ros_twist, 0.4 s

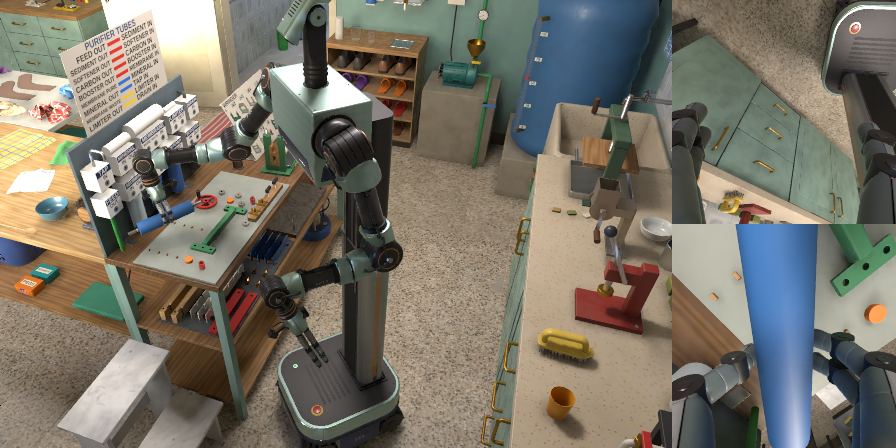R 494 -424 117, -9 8 -99, -16 98 10, 40, tips 0 -29 145, 12 29 146, -12 28 147. L 224 313 77, -36 17 -92, -5 -99 -16, 126, tips 0 75 145, 12 -74 147, -12 -74 147. Base. Camera 567 1232 1293, -33 -71 -62, -91 42 -1

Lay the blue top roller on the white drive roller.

right_twist: {linear: {x: 0.001, y: 0.000, z: -0.001}, angular: {x: 0.00, y: 0.00, z: 0.00}}
right_gripper: {position: 0.026}
right_thumb: {thumb_x: 0.000, thumb_y: 0.000, thumb_z: 0.000}
right_index: {index_x: 0.000, index_y: 0.000, index_z: 0.000}
right_middle: {middle_x: 0.000, middle_y: 0.000, middle_z: 0.000}
left_twist: {linear: {x: 0.001, y: 0.000, z: 0.000}, angular: {x: 0.00, y: 0.00, z: 0.00}}
left_gripper: {position: 0.126}
left_thumb: {thumb_x: 0.000, thumb_y: 0.000, thumb_z: 0.000}
left_index: {index_x: 0.000, index_y: 0.000, index_z: 0.000}
left_middle: {middle_x: 0.000, middle_y: 0.000, middle_z: 0.000}
cmd_vel: {linear: {x: -0.003, y: -0.001}, angular: {z: -0.008}}
